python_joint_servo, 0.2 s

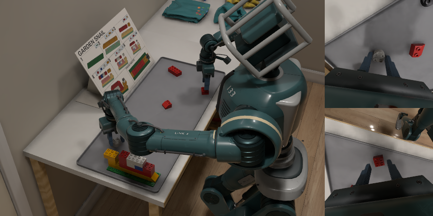R joints 81 102 -102 131 -102 73 12, 260 -408 55, 0 0 -100, -31 95 0, 46. L joints 82 4 -99 59 87 -78 7, 537 0 27, 1 2 -100, -76 -65 -2, 37. Torso joints 356. Base. Camera 73 1073 1188, 19 -73 -65, -97 -25 -1
right.servo_j([1.421, 1.782, -1.787, 2.282, -1.784, 1.280, 0.216])
right.gripper.move(0.046)
left.servo_j([1.424, 0.064, -1.736, 1.032, 1.514, -1.356, 0.130])
left.gripper.move(0.037)
torso.move(0.356)
base.move(0.000, 0.000, 0.000)

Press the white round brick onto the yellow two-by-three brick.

left.servo_j([1.423, 0.063, -1.736, 1.030, 1.514, -1.356, 0.129])
left.gripper.move(0.019)
